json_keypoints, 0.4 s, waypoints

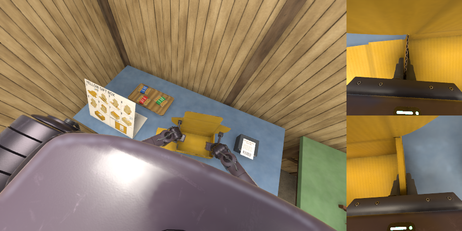R 428 -130 28, 41 7 -91, 16 -99 0, 9. L 398 107 17, 27 0 -96, 0 -100 0, 3. Base. Camera 111 24 878, 45 18 -88, 38 -93 0
{"right": {"points": [378.8, -137.8, 137.0, 425.1, -115.3, 27.6, 429.9, -144.4, 27.6]}, "left": {"points": [366.5, 106.6, 132.6, 398.4, 95.4, 16.9, 398.4, 118.2, 17.0]}, "base": [0.0, 0.0, 0.000]}

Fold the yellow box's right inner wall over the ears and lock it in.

{"right": {"points": [378.6, -137.0, 119.9, 426.5, -114.2, 11.4, 431.3, -141.6, 11.3]}, "left": {"points": [364.2, 107.6, 126.2, 394.1, 96.7, 10.1, 394.6, 116.7, 10.0]}, "base": [-0.1, -0.1, -0.001]}
